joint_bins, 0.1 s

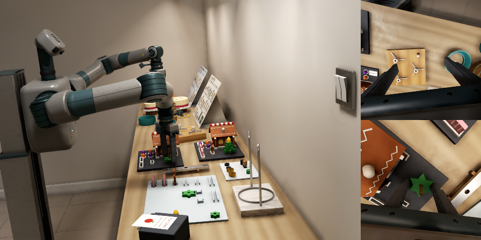R joints 102 20 -113 108 -85 69 58, 541 -47 36, 0 0 -100, 45 -89 0, 62. L joints 115 65 -101 101 -78 99 -128, 553 451 226, 0 0 -100, -28 96 0, 128. Torso joints 609. Base. Camera 411 -1873 643, 10 97 -23, 99 -13 -8

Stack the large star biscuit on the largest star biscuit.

131 129 130 129 131 130 127 123 128 128 128 128 128 128 128 255 128 128 128 128
